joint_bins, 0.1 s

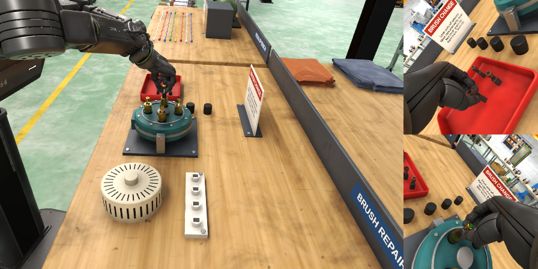R joints 110 5 -110 97 70 -45 69, 486 154 1026, 1 10 -100, 78 62 7, 2, tips 12 32 104, 20 49 105, 6 45 105, -9 35 51, -18 33 46. L joints 112 109 -123 128 66 -45 16, 390 400 938, 5 -1 -100, -98 17 -5, 2, tips 13 -32 104, 20 -49 105, 6 -46 105, -8 -35 51, -18 -34 46. Torso joints 728. Base. Camera 731 -655 1435, -12 82 -56, 98 19 7

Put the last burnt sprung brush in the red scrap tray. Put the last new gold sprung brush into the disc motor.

127 127 128 127 127 128 128 0 128 128 128 128 128 128 128 128 128 128 128 128 128 128 128 128 127 127 128 127 129 129 0 128 129 128 128 127 129 128 127 129 128 128 128 128 128 128 128 128 128 128
